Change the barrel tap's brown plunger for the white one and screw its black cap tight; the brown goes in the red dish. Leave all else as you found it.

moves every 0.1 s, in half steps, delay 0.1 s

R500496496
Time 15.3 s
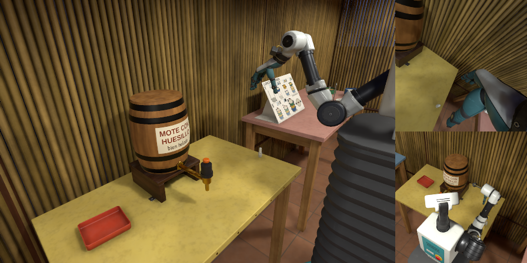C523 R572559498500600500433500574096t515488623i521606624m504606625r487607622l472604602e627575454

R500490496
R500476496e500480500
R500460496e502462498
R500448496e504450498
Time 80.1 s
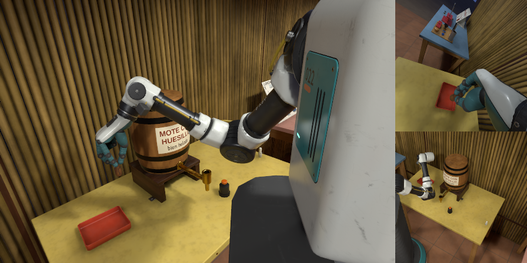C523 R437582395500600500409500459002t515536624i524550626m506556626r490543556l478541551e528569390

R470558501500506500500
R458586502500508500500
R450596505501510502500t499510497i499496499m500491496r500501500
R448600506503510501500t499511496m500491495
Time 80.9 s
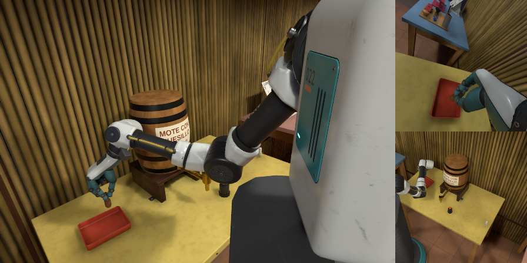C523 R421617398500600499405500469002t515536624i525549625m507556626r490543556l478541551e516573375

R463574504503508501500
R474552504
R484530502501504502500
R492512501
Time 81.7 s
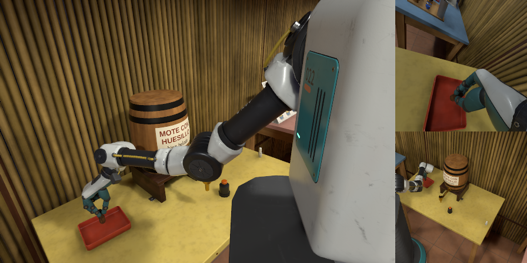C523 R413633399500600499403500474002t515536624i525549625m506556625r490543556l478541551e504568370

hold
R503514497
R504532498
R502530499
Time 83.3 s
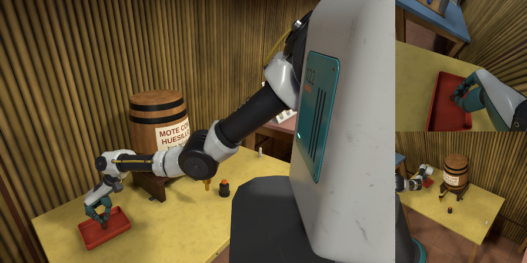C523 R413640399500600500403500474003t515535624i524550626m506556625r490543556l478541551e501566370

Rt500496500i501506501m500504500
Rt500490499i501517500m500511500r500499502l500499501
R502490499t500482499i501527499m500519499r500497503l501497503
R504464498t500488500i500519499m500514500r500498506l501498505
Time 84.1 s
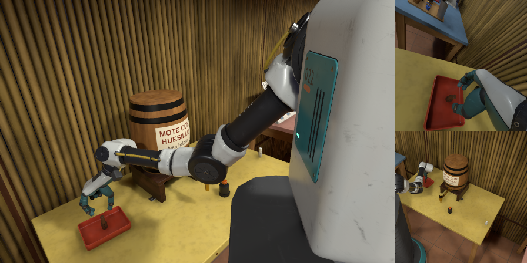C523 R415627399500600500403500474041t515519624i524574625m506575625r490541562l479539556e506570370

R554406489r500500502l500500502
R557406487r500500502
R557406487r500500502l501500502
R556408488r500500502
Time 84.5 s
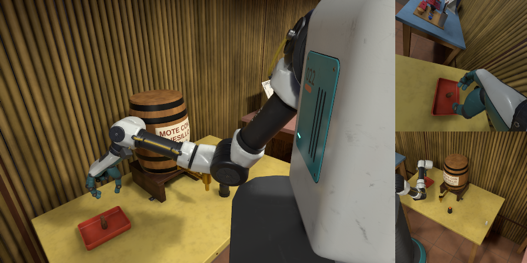C523 R426609397499600501403499474040t515519624i524574625m506575625r490541564l478539558e519575374

R554412489
R547424489
R539438490
R521462493
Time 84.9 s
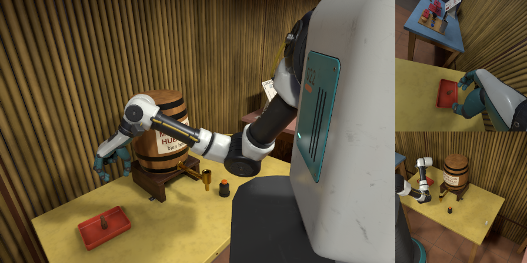C523 R436593395499600501403499474040t515519624i524574625m506575625r490541566l479539560e529575382

hold
hold
hold
hold
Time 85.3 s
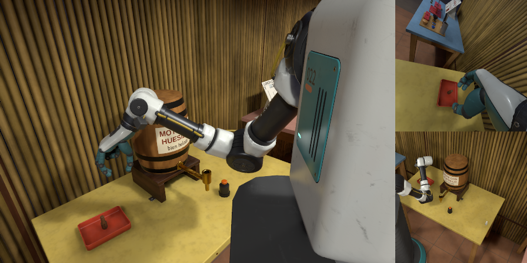C523 R438590395500600500403500474040t515519624i524574625m506575625r490541566l479539560e531573385

hold
hold
B497498500
B491495500
B484492500
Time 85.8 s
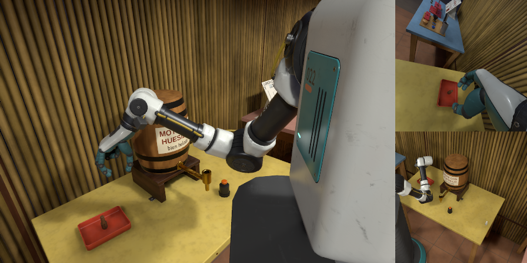C523 R438590395500600500403500474040t515519624i524574625m506575625r490541566l479539560e531573385

B477489501
B471485501
B467482500
B462480500
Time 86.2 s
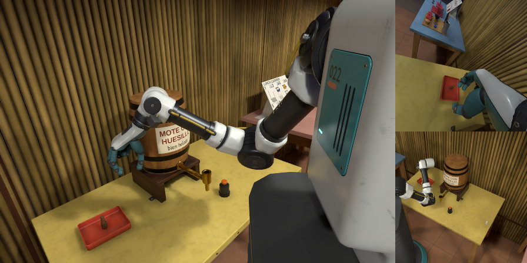C523 R448590398500600500404500474040t515519624i524574625m506575625r490541566l479539560e542573389

B459479501
B455477501
B454477501
B454476501
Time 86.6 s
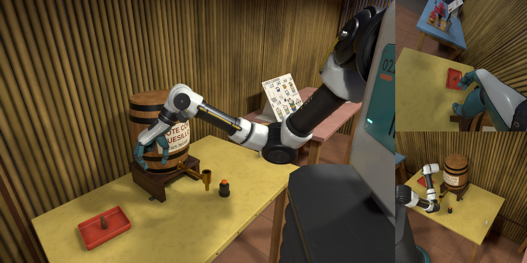C523 R466590404500600500404500474040t515519624i524574625m506575625r490541566l479539560e560573394

B454476501
B455477500
B458478500
B461480501
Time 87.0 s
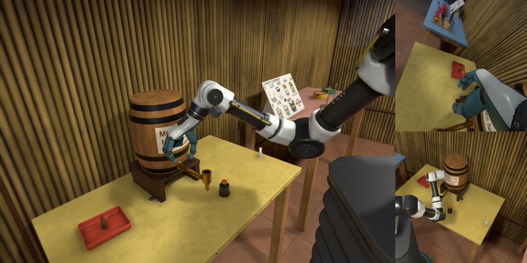C523 R488590410500600500404500473040t515519624i524574625m506575625r490541566l479539560e581573401

R498498496 B465482501
B470484500
B476487500
B481491501
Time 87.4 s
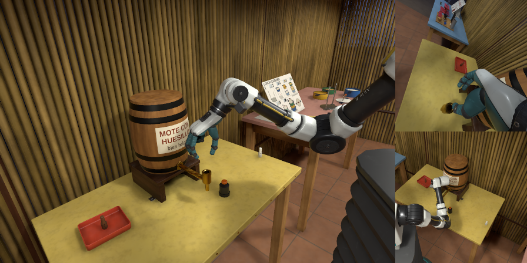C523 R504589415500600500404500473040t515519624i524574625m506575625r490541566l479539560e597573406

B488494501
hold
hold
hold
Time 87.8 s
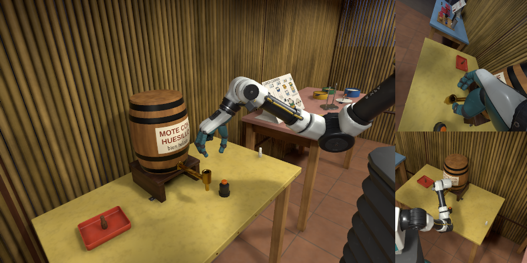C523 R510589417499600500404499473040t515519624i524574625m506575625r490541566l479539560e602574407

hold
hold
hold
hold
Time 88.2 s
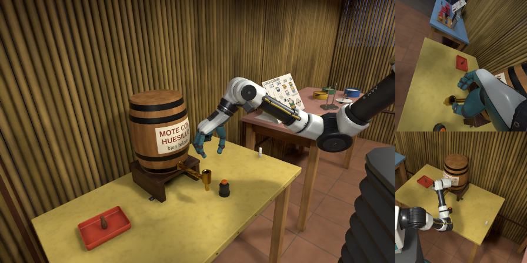C523 R509590416500600500404500473040t515519624i524574625m506575625r490541566l479539560e603573408

hold
hold
R517508521500510500500
R537520550500522500500
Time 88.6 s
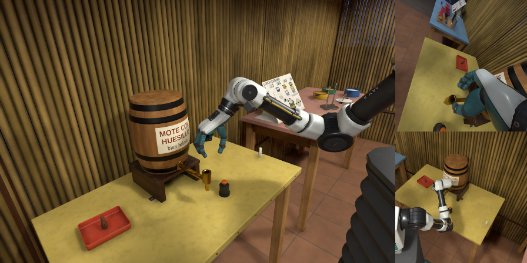C523 R509590417500600500404500473040t515519624i524574625m506575625r490541566l479539560e603573408

R555530573500532500500
R563534580500536500500
R566536583500536500500
R564536584501538502500
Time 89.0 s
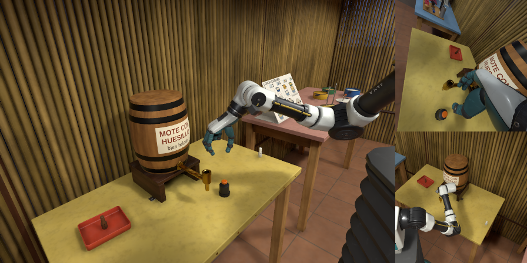C523 R519596430500600500400500492040t515519624i524574625m506575625r490541566l479539560e618568419

R564536584501538502500
R563538582500538500500
R561538583502536499500
R561538583502536499500
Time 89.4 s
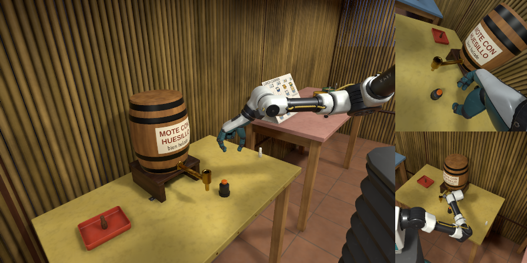C523 R532604447500600499402500519040t515519624i524574625m506575625r490541566l479539560e636553431

R562536585500538500500
R565538586500538500500
R565538586500538500500
R563536582502538499500
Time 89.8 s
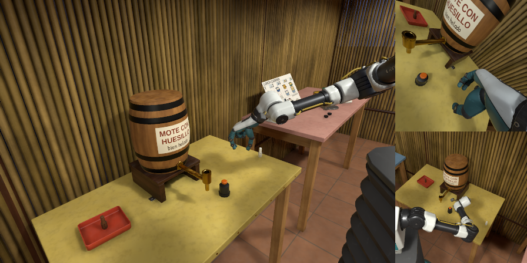C523 R544612465499600500410500543040t515519624i524574625m506575625r490541566l479539560e643541437

R561536583502538499500
R564536584502538499500
R564536584500538500500
R563536582500538500500
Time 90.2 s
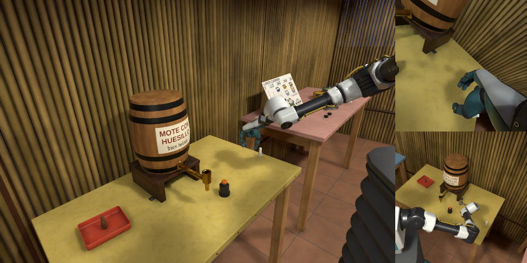C523 R557620483500600500425500566040t515519624i524574625m506575625r490541566l479539560e645541436

R561536581500538500500
R560536579502536499500
R553532572501532497500
R545526557501526497500
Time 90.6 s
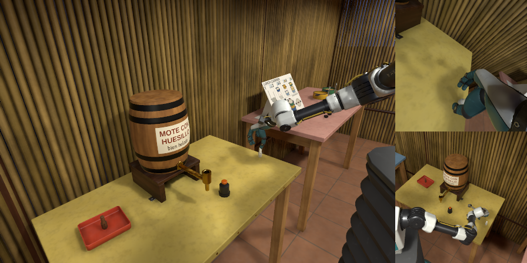C523 R570628500499600499444500583040t515519624i524574625m506575625r490541566l479539560e643548433

R528516538502518499500
R518508523502512499500
R508500510
R505498502
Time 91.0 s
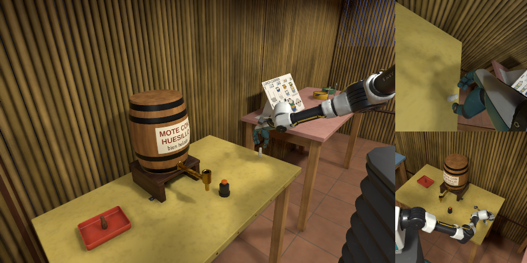C523 R577633510500600500457500590040t515519624i524574625m506575625r490541566l479539560e637553431

hold
hold
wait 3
R499494496500502500500
hold
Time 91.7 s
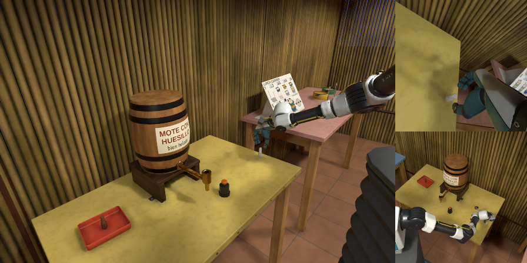C523 R578633511500600500457500590040t515519624i524574625m506575625r490541566l479539560e637553431

hold
R499496496
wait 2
R499510498t500504500i500496500m500495500
R500526500
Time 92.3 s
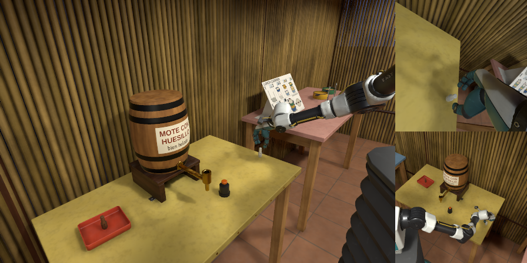C523 R577633511500600500458500591040t515519624i524574625m506575625r490541566l479539560e637554431

R499534498t500504500i500496500m500495500
R499530496t500503500i500496500m500495500
R498516494t500503500m500495500
Rt500503500i500496500m500495500
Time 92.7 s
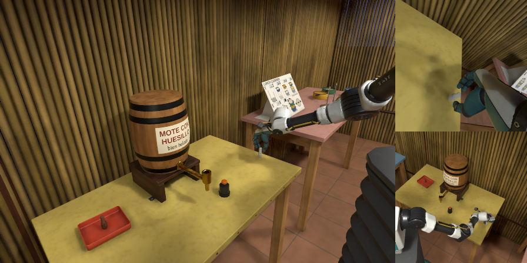C523 R577639511500600499458500591030t515523624i524569625m506568625r490541566l479539560e631559428

Rt500503500i500497500m500495500
Rt500503500i500496500m500495500
Rt500503500i500496500m500495500
Rt500498500m500495500
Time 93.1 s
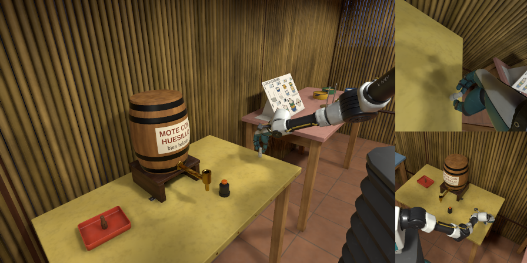C523 R577640511500600500458500591022t515527624i524565625m506562625r490541566l479539560e630559427

Ri500496500m500495500
Ri500496500m500495500
Ri500496500m500495500
Ri500496500m500495500
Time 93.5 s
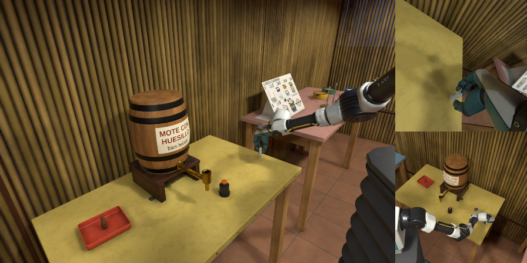C523 R577640511500600500458500591018t515525624i524560625m506555625r490541566l479539560e630559427

Ri500496500
Ri500496500
Ri500496500
Ri500496500
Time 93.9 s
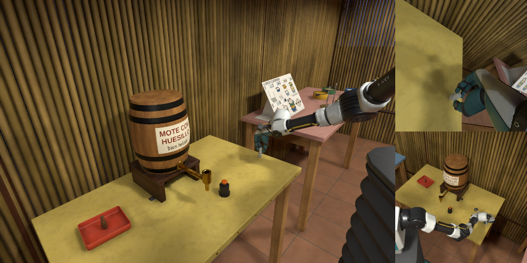C523 R577640511500600500458500591013t515525624i524555625m506551625r490541566l479539560e630559427

Rt500505500i499500500m500498499
Rt500509499i499498499m500496498r500500498l500500498
Rt500507500i500498500m501500500r500499500l500501500
Rt500502500i500499500r500500501
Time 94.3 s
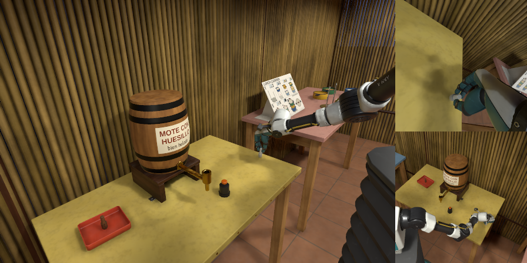C523 R577640511500600500458500591007t515529624i523553625m506549625r490541565l479539559e630559427

Rt500505499i499497499m500498499r499500500l501500500
Rt501509498i498495498m499494497r500500497l500500497
Ri499495498r500500497
Rt501510498i499494498m499494498r500500497l501500497
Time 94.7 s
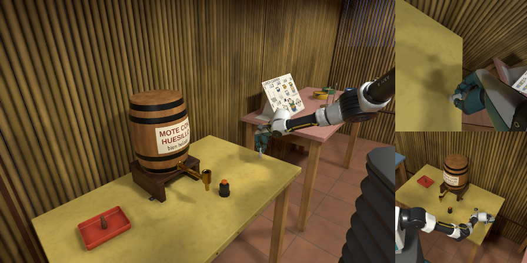C523 R577640511500600500458500591006t515530624i523553625m507549625r490540565l479539558e630559427

Rr500500497l501501498
Ri498493498m499497499l501501498
Rt500510497i498493497r500500497l500500498
R499492496500498500500i498492497l500500498
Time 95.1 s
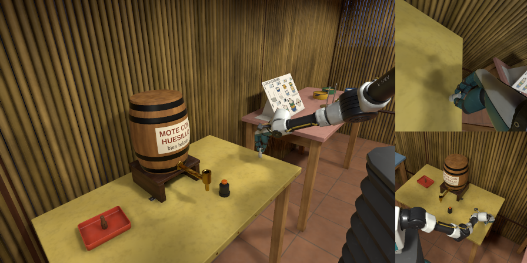C523 R577640511500600500458500591003t516531624i524553626m506546624r490540561l479540555e630559427

R495464493500496500500t500508498i499493497m500499499r500501497l500500498
R486436482502492499500t501507498l500501498
R466432453500488500500
R447444427500486500500t501509498m500498499r500501499l500501499
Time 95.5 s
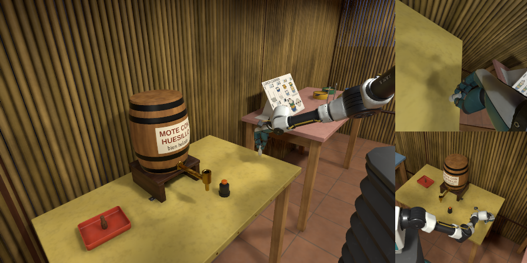C523 R576634510500600500456500590003t515532624i524552625m505547624r490541558l479541552e636555430

R433452413500486500500t502510497i497493497l500501499
R427454411500488500500t502511497r500501499
R426456411498488501500i497492497r499501499
R428458412498486501500r499501499
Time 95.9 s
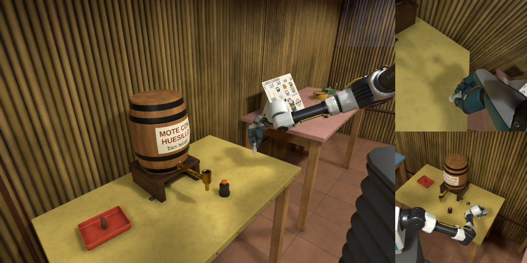C523 R564625494500600501447499585003t515532624i524553626m506547624r490542557l478542551e642549432

R428460412498486501500r500501499
R429458410499486498500
R430458412499486498500
R427458411500486500500t501508498m500499500
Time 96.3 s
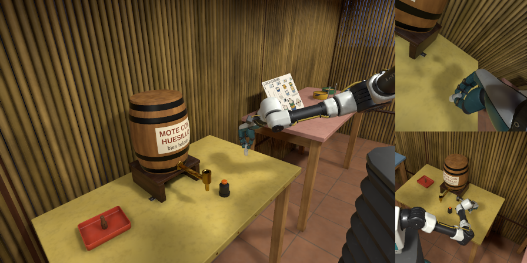C523 R550617477500600500440500580003t515532624i523553626m506547624r490543556l478542551e640554430

R428460413498488501500t501507498
R428458413500488500500t501506499i498492497
R428458413500486500500
R428460413500486500500t501507498
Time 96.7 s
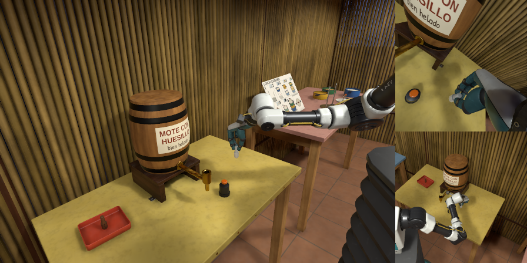C523 R535609459500600500433500574003t515532624i523553626m506547625r490543556l478542551e630566420

R428458413500486500500m501500500
R427458411500488500500
R430458412500488500500
R430460412500486500500
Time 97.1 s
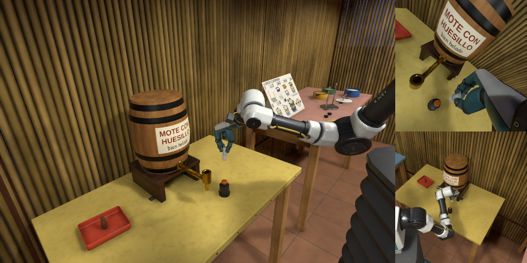C523 R521601441500600500426500568003t515531624i523552626m506547625r490543556l478542551e613578405

R432466417500486500500
R440476427500488500500
R460502449500490500500t501509498
R482524473500492500500
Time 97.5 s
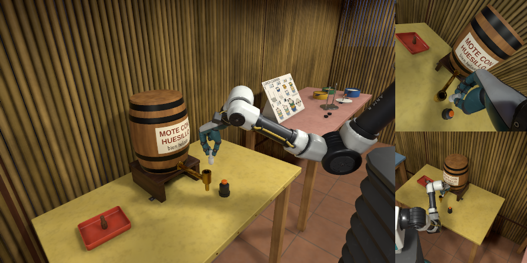C523 R507595425500600500420500560004t515531624i523553626m507547625r490543556l478542551e595580387

R498526490i498492497
hold
Rt501510497i498491496
hold
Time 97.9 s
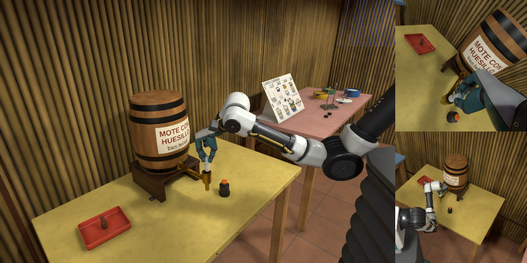C523 R505599422500600500418500558003t516531624i523553626m507547625r490543556l478542551e594581383

hold
R497498499m499499499
R496502501
R495504504
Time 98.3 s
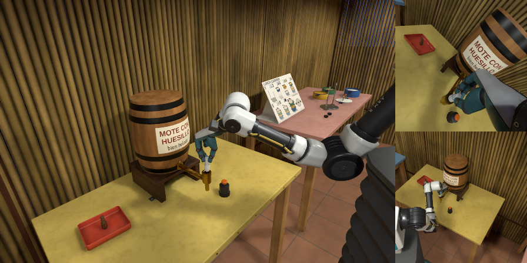C523 R504599422500600500418500558003t516532624i524553625m506547625r490543556l478542551e594581383

R498506501t501507498i498492497m500501501
R499508498
R501510497
R501508497
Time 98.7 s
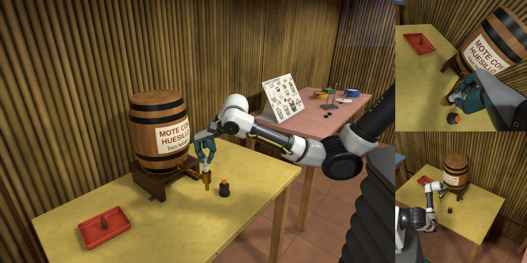C523 R504601422500600500418500558003t515532624i524553626m506547625r490543556l478542551e594581384

R501508497
R501508497
R501510497
R501510497
